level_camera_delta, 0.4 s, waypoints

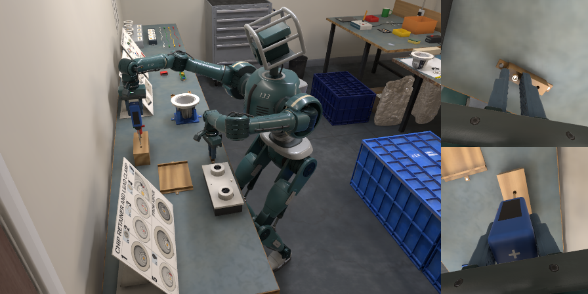R -375 714 1296, -1 100 0, -98 -1 -19, 42. L -41 941 1287, 1 100 0, -46 0 89, 16. Base. Camera 971, 0 57 82, 100 0 0

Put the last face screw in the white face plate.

R500499500500500500490 L500502500500500500491 B500500500
